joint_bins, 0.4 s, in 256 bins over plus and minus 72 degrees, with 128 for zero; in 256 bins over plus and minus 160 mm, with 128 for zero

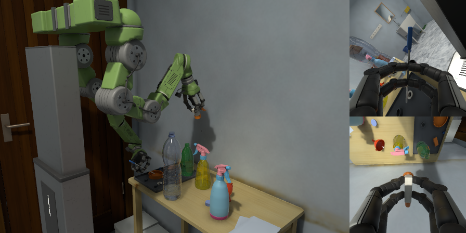R joints -7 -23 78 79 52 -141 -25, 523 -159 422, 42 0 -91, 8 100 3, 9, tips 19 -11 146, 18 15 146, -18 13 145, -18 -12 146. L joints 9 23 15 1 97 -126 -67, 320 35 100, -46 -86 -22, -46 44 -77, 0, tips 18 7 130, 18 -6 130, -18 -6 130, -18 6 130. Torso joints 837. Base. Camera -505 -1035 681, 69 69 -22, 71 -71 -1

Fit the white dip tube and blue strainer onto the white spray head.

127 130 122 132 128 127 130 0 128 128 128 128 128 128 128 128 128 128 128 128 142 94 137 159 158 117 177 0 128 128 128 128 128 128 128 128 128 128 128 128 132 128 128 128
